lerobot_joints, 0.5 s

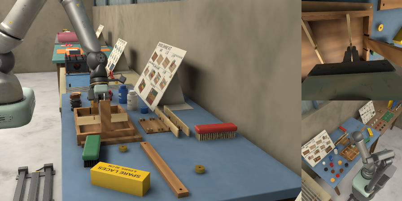R joints 5 29 -21 128 -42 19 17, 404 -249 53, 0 -42 -91, 0 -91 42, 4. Torso joints 518. Base. Camera 289 -1325 441, 25 93 -28, 96 -26 0
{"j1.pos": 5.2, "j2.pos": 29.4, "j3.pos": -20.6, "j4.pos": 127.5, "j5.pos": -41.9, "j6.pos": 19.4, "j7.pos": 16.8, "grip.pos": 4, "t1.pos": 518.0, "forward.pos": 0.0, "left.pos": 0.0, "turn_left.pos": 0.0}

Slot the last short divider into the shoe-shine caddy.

{"j1.pos": 39.6, "j2.pos": 27.7, "j3.pos": 9.2, "j4.pos": 122.0, "j5.pos": -15.6, "j6.pos": 28.8, "j7.pos": -18.2, "grip.pos": 0, "t1.pos": 518.0, "forward.pos": 0.0, "left.pos": 0.0, "turn_left.pos": 0.0}
